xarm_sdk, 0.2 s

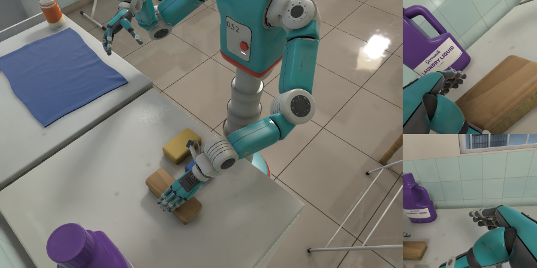R 377 -116 262, 31 79 -53, 94 -34 4, 63, tips 10 -8 81, 14 69 82, 3 70 83, -8 70 80, -19 69 68. L 498 167 45, 20 -29 -94, -98 1 -21, 63, tips 10 14 78, 14 -77 77, 2 -78 78, -8 -78 76, -18 -74 64. Camera 671 448 729, -41 -43 -81, -70 71 -2
right.set_servo_cartesian([376.7, -116.2, 262.1, 176.2, -57.6, 73.2])
right.set_gripper_position(850)
right.move_thumb(9.8, -7.6, 81.3)
right.move_index(13.9, 69.4, 82.1)
right.move_middle(2.6, 69.8, 82.7)
right.move_ring(-8.3, 70.1, 80.3)
right.move_little(-18.6, 68.6, 67.6)
left.set_servo_cartesian([497.7, 166.9, 45.2, -167.3, -16.3, -94.0])
left.set_gripper_position(850)
left.move_thumb(9.8, 14.3, 77.6)
left.move_index(14.0, -77.3, 77.2)
left.move_middle(2.5, -77.8, 78.3)
left.move_ring(-8.0, -78.2, 75.9)
left.move_little(-18.3, -74.3, 63.6)

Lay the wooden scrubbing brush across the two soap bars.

right.set_servo_cartesian([376.4, -116.2, 262.2, 176.1, -57.7, 73.3])
left.set_servo_cartesian([500.4, 163.5, 32.4, -167.2, -16.3, -94.0])
left.move_thumb(9.8, 14.0, 78.6)
left.move_index(14.0, -74.9, 79.2)
left.move_middle(2.4, -75.9, 79.8)
left.move_ring(-8.0, -75.1, 77.7)
left.move_little(-18.6, -73.4, 63.8)
